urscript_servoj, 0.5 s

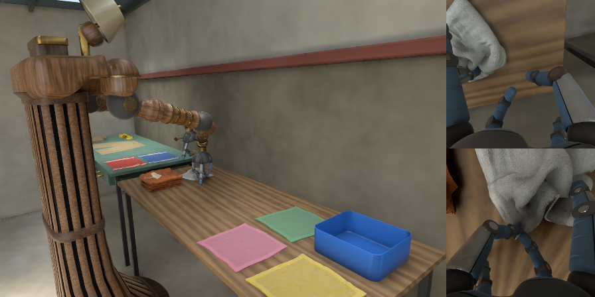R joints -3 75 -103 56 87 -70 100, 724 153 31, -4 4 -100, 76 -65 -5, 0, tips 0 -12 175, 121 0 175, 0 8 173, -129 0 171. L joints 48 84 -104 75 84 -68 -35, 820 385 133, 13 0 -99, -42 91 -6, 34, tips 0 27 179, 146 0 158, 0 -26 179, -140 0 163. Torso joints 381. Base. Camera -379 -1419 649, 62 75 -22, 77 -64 -4
servoj([-0.0486, 1.3074, -1.7987, 0.9714, 1.5259, -1.2183, 1.7531]) # right
rq_move(255) # right
set_thumb([0.000, -0.012, 0.175]) # right
set_index([0.121, 0.000, 0.175]) # right
set_middle([0.000, 0.008, 0.173]) # right
set_ring([-0.129, 0.000, 0.171]) # right
servoj([0.8297, 1.4640, -1.8073, 1.3145, 1.4575, -1.1945, -0.6081]) # left
rq_move(211) # left
set_thumb([0.000, 0.027, 0.179]) # left
set_index([0.146, 0.000, 0.158]) # left
set_middle([0.000, -0.026, 0.179]) # left
set_ring([-0.140, 0.000, 0.163]) # left
set_torso([0.381])
set_base([0.000, 0.000, 0.0000])

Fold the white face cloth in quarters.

servoj([0.0605, 1.3833, -1.8586, 1.1761, 1.5016, -1.2365, 1.7945]) # right
set_thumb([0.000, 0.000, 0.167]) # right
set_index([0.116, 0.000, 0.177]) # right
set_middle([0.000, -0.009, 0.162]) # right
set_ring([-0.130, 0.000, 0.171]) # right
servoj([0.8299, 1.4647, -1.8070, 1.3154, 1.4575, -1.1949, -0.6075]) # left
set_middle([0.000, -0.027, 0.179]) # left
set_ring([-0.146, 0.000, 0.157]) # left
